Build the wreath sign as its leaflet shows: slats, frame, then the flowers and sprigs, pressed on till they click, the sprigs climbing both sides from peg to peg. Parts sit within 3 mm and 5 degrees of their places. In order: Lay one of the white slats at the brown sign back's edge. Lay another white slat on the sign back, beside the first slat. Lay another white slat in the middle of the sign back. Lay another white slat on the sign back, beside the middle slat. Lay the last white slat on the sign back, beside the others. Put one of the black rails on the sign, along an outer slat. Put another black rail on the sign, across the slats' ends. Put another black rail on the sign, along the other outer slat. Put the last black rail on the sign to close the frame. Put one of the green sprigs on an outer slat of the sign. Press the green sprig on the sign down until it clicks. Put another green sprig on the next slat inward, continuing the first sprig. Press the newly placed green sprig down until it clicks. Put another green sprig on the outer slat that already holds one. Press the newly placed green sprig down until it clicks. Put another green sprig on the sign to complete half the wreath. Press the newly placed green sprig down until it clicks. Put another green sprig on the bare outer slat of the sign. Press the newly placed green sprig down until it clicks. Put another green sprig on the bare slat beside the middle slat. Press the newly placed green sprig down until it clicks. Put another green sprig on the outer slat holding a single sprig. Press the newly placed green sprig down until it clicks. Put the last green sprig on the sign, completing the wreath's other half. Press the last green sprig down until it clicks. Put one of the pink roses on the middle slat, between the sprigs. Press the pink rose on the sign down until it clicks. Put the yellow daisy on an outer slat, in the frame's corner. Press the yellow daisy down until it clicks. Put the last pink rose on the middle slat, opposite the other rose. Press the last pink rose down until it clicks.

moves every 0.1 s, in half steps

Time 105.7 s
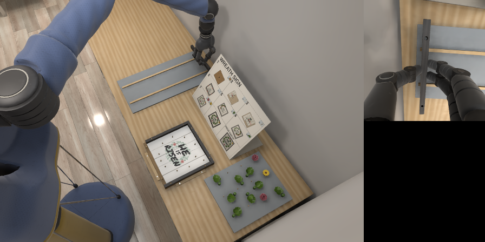C559 R529777518500600500411500454007t500484675i515514678m485514677e440631485

R404474449
R389486437
R393494424
R410500407
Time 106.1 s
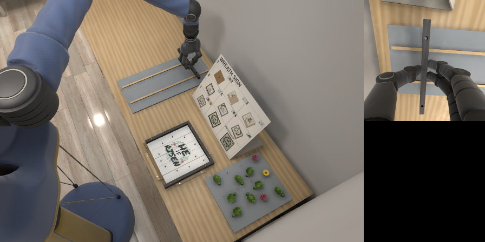C559 R508773506501600501411501454007t500484675i515514678m485514677e418624490

R426500391
R438498382e463496504
R445496379
R451496374
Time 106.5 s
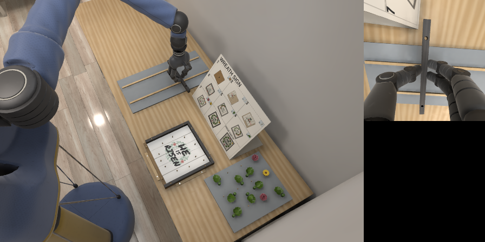C559 R495774482500600501411501454007t500484675i515514678m485514677e407621491

R456498372
R463498372
R467498372e517518500
R470498370e528516499
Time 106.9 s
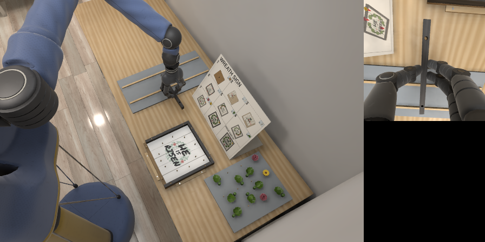C559 R487774456501600501411501454007t500484675i515514678m485514677e406623491

R470498370
R470496370
R470498370
R470498370
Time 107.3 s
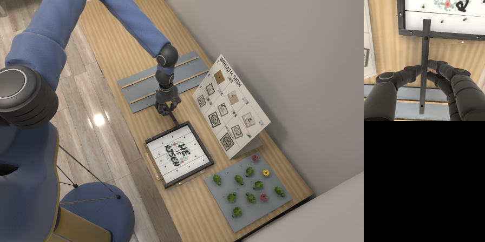C559 R481774429500600500411501454007t500484675i515514678m485514677e413628491

R470498370e578534489
R470496370
R470496370
R470496370
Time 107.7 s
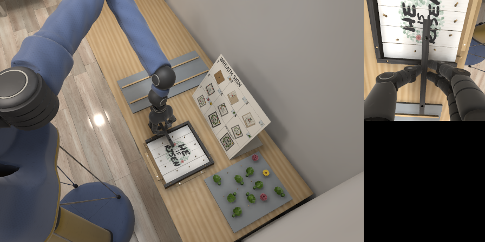C559 R474774402500600500411501454007t500484675i515514678m485514677e432636487

R471498373
R471498377
R474500387
R476506400
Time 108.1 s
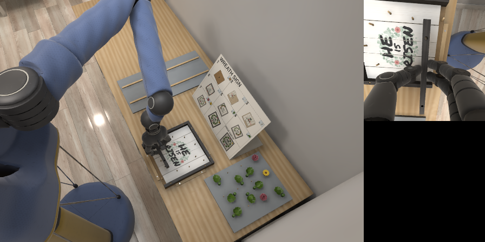C559 R469774377500600500411500454007t500484675i515514678m485514677e459647476

R480512419
R483518439
R489516460
hold
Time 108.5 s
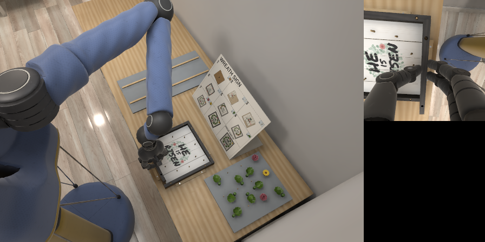C559 R466778363500600500411500454007t500484675i515514678m485514677e476656465

hold
hold
R499498497
R499498496
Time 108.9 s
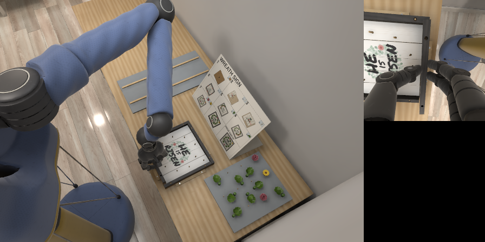C559 R466778363500600500411500454007t500484675i515514678m485514677e477656464

hold
R501508498499500504500
R502518501497502508500
R500516500497502508500
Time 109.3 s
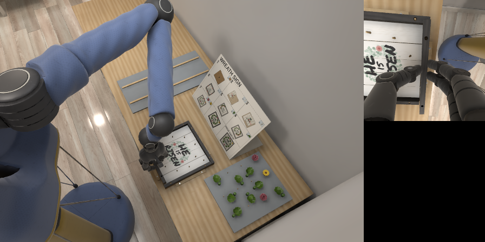C559 R466780363497600499411497455007t500484675i515514678m485514677e475657465

R498510499
R498506499
R499506497
R499504497
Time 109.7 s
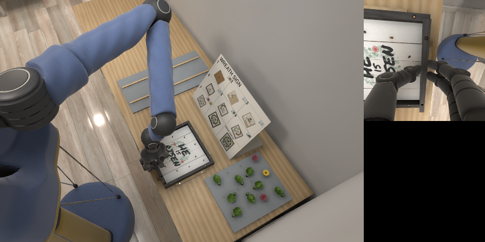C559 R466782363496600498411495455007t500484675i515514678m485514677e473659466

R499502497
Rt500527486i500476488
hold
hold
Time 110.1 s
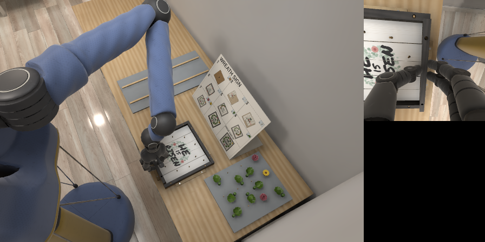C559 R466782363496600498411495455007t500484675i515514677m485514677e473659466

R499498497506498502500
R498494499509498505500
hold
R499496497
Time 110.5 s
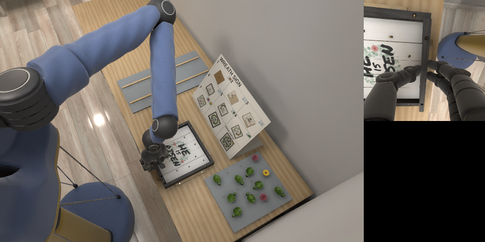C559 R466782363493600501411495454007t500484675i515514677m485514677e478658463

R498498495
R499500496502500501500
R501500498
hold
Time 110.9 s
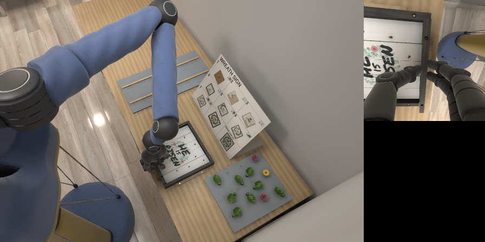C559 R466782363493600501411494455007t500484675i515514677m485514677e480658462

R500498500
R497498501
R498500499
hold
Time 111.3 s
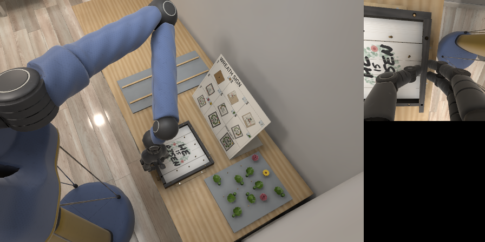C559 R466782363493600502411494455007t500484675i515514677m485514677e479658462

R499500497
hold
hold
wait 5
R500504500498498506500
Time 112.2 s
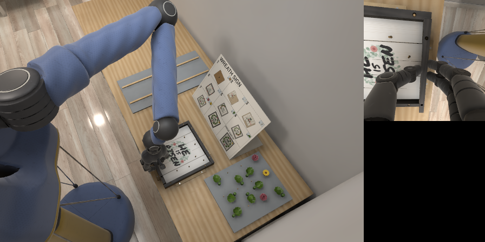C559 R466783363493600502411494455007t500484675i515514677m485514677e479658462

R502508501495498513500m500476489
R501510503493498513500
R499508502495500509500
R500508500498500506500
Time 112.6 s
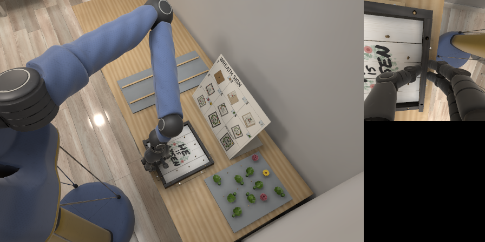C559 R467785363485599497412486455007t500484675i515514677m485514677e475659465

R498508499502500501500
R494510498506498489500
R493508495510498482500
R495504496509500486500
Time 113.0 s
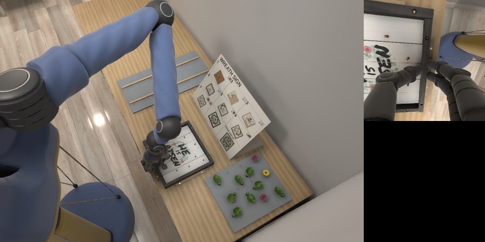C559 R466786363491600500412492454007t500485675i515514677m485514678e477661463

hold
hold
R498498499500500500500
hold
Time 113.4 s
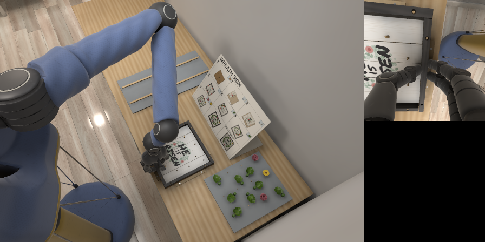C559 R466786363493600502411495454007t500485675i515514677m485514678e479661462

hold
hold
R499498497
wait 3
Rt500525488i500476489m500477488
Rt500512495i500488495m500488495
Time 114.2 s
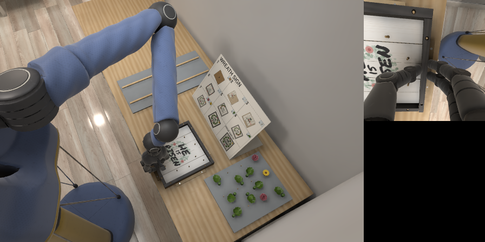C559 R466786363493600502411495454007t500485675i515514677m485514677e479661462

Rt500499500i500500501m500500501
Rt500499500i500502500m500502500
Rt500498500i500503500m500503500
Rt500497500i500503499m500503499
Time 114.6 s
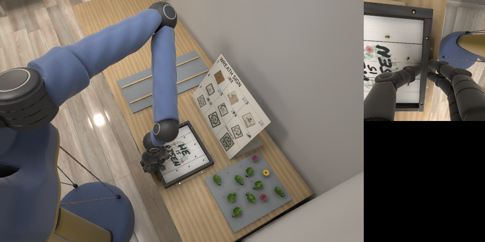C559 R466786363493600502411495454012t500483675i515517678m485517678e479661462

hold
hold
Rt500498500
Rt500498500
Rt500498500
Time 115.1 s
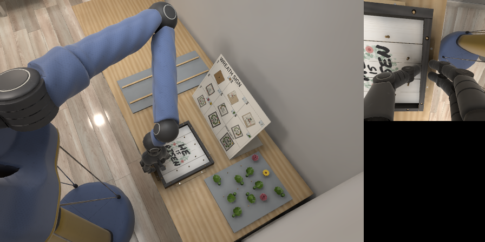C559 R466786363493600502411495454016t500480675i515519677m485519678e479661462

R499480497
R499454497
R497452497t500500501i500501500m500501500
Rt500499501i500502500m500502500
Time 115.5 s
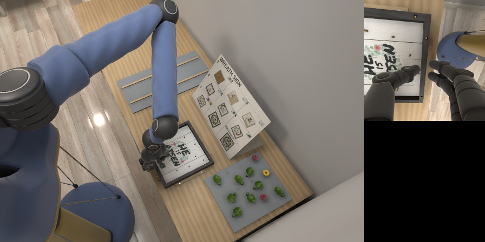C559 R466779363493600502411495454018t500479676i515519677m485519678e480656462

Rt500499501
R498498499
hold
hold
hold
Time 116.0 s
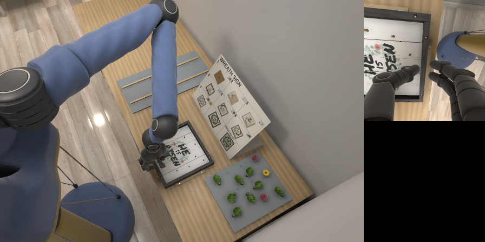C559 R466779363493600502411495454020t500478676i515521678m485521678e480655462

Re510482495
Re524464487
Re529454485
Re522460485
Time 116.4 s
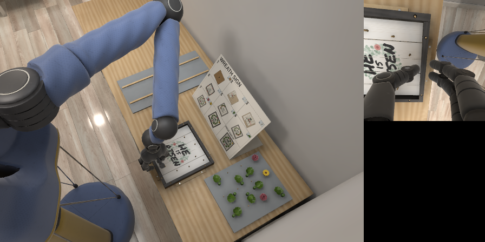C559 R466779363493600502411495454020t500478676i515521678m485521678e486649459

R499498497e524458485
Re524458485
Re523460483
Re523460483
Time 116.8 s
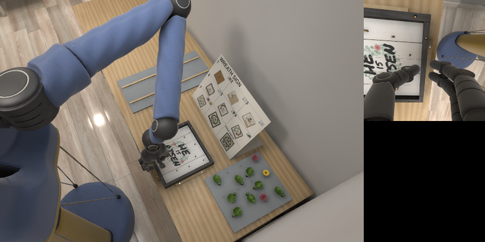C559 R466779363493600502411495454020t500478676i515521678m485521678e492641454

Re522462480
Re522464480
Re523464478
Re523464476
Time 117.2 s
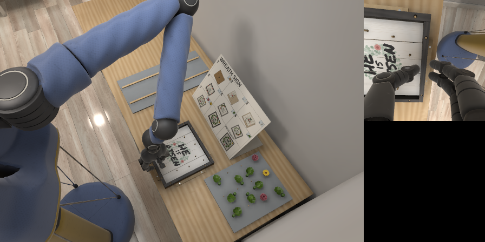C559 R466779363493600502411495454020t500478676i515521678m485521678e498633448

Re521464476
Re519464477
Re519470475
Re520468473
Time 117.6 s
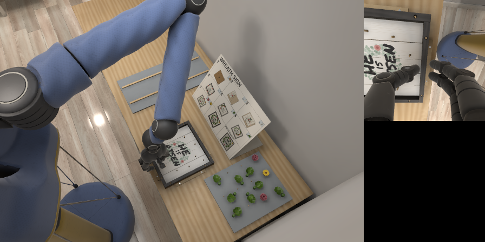C559 R466779363493600502411495454020t500478676i515521678m485521678e504626441

Re521466471
Re522470468
Re519474471
Re519470471
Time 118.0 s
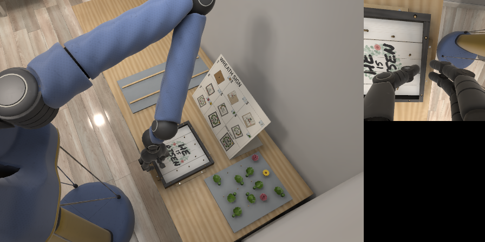C559 R466779363493600502411495454020t500478676i515521678m485521678e509620434

Re520470469
Re517476470
Re518476468
Re516478467
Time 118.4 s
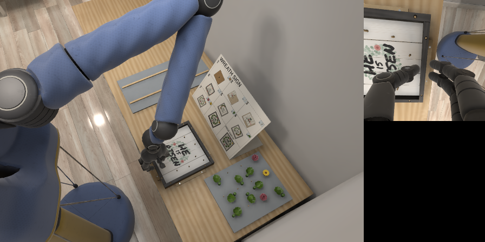C559 R466779363493600502411495454020t500478676i515521678m485521678e514614426

Re516478466
Re516480467
Re516480467
Re516480466
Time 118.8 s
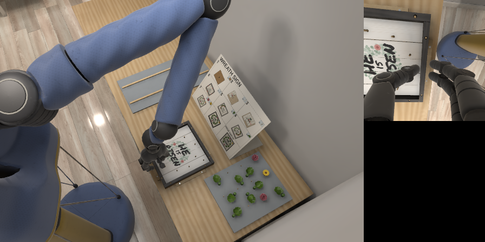C559 R466779363493600502411495454020t500478676i515521678m485521678e518610418

Re514484467
Re514484467
Re514482467
Re513486464
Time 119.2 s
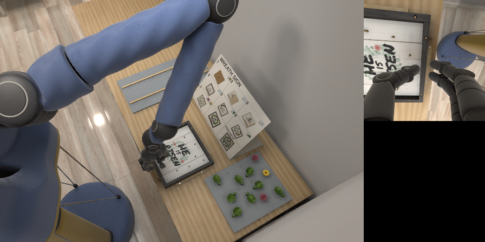C559 R466779363493600502411495454020t500478676i515521678m485521678e521607411

Re511488468
Re511486468
Re511486468
Re511488468
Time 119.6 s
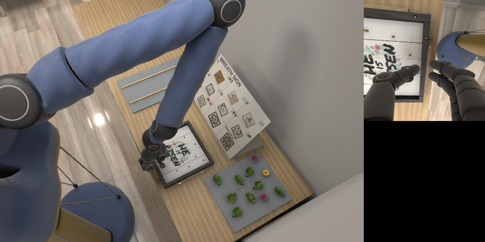C559 R466779363493600502411495454020t500478676i515521678m485521678e524604403

Re511490470
Re511488470
Re509490469
Re509492469
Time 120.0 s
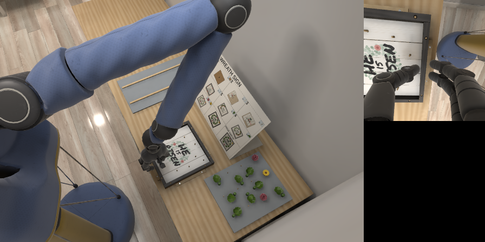C559 R466779363493600502411495454020t500478676i515521678m485521678e526602396

Re508492471
R498494499t500491500i500508500m500508500
R498490499499500497500e499488496
R499486497499500496500
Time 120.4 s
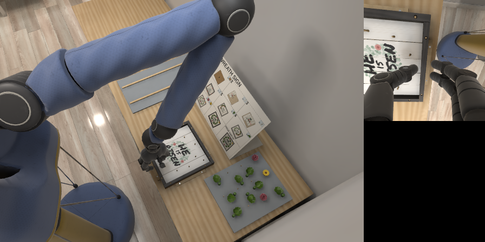C559 R466778363494600502411495454032t500472676i515526678m485526678e527601393

R496486499499500496500
R496486499499500496500
R498486499
R499486497499500497500
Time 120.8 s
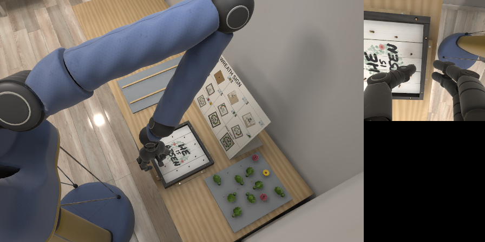C559 R466776363497600501411498454037t500469676i515529678m485529678e526599394

R499486497499500496500e500486487
R500488500499500496500e508482460
R501488498499500497500e509482444
R507484492499500497500e507474443
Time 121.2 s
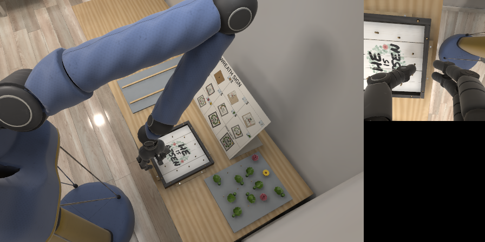C559 R467774363499600501411499454037t500469676i515529678m485529678e527595387

R526474482e493458476
R544466473e480444510
R564468463
R587484452
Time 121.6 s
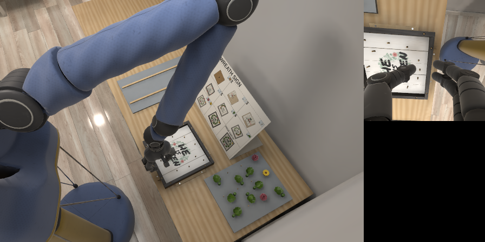C559 R475768358500600500411500454037t500469676i515529678m485529678e524585386

R607494443
R613498438
R613498438e500496494
R614498436e504504489
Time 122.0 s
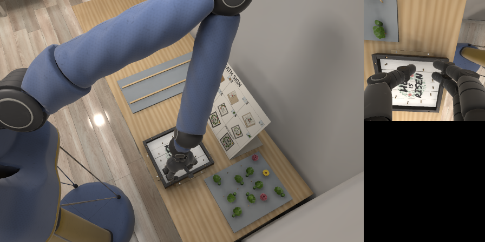C559 R499768346499600500411499454037t500469676i515529678m485529678e522581386

R613498438e507512487
R611498438e510518489
R611498438e513524488
R613498438e516530484
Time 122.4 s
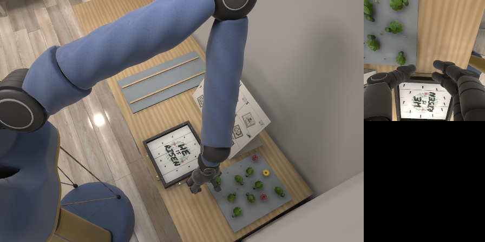C559 R523768334499600500411499454037t500469676i515529678m485529678e524584384

R613498438e517534481
R611496440
R603498443
R590498451
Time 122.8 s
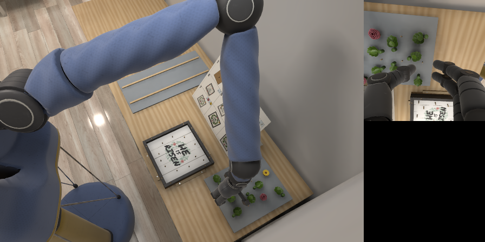C559 R547768321499600500411499454037t500469676i515529678m485529678e527590381

R574498460
R558496468e514542496
R540496476e511540504
hold
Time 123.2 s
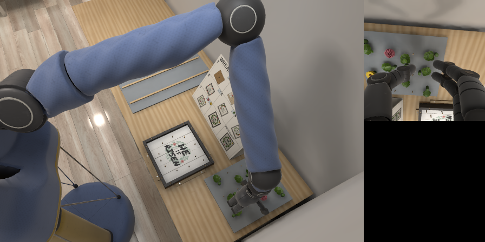C559 R560768314499600500411499454037t500469676i515529678m485529678e529597380

hold
hold
hold
hold
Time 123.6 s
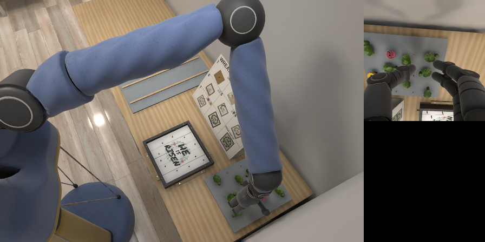C559 R560768314500600500411500454037t500469676i515529678m485529678e530598380

hold
R500498500
hold
R497498501
hold
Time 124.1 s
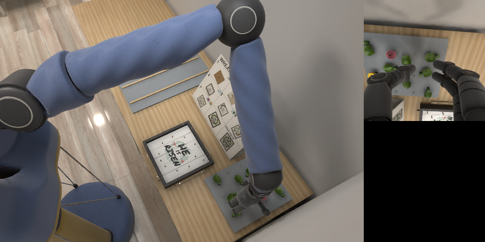C559 R560768314499600500411500454037t500469676i515529678m485529678e530598380

hold
R511500504500518500500
R526504509498540499500e504518499
R541508515498560499500e506526502
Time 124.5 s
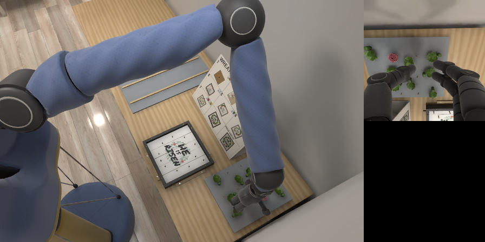C559 R563769316500600500406500467037t500469676i515529678m485529678e530598380

R549510517498570499500
R554512521500580500500
R558514523499588497500
R562514522499592497500
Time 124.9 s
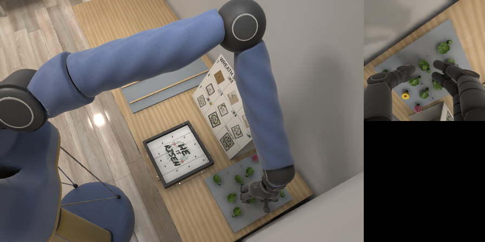C559 R575772320499600499403500523037t500469676i515529678m485529678e531600378

R563514525499592497500
R563514525499594497500
R563514525499594497500
R560512521498590499500
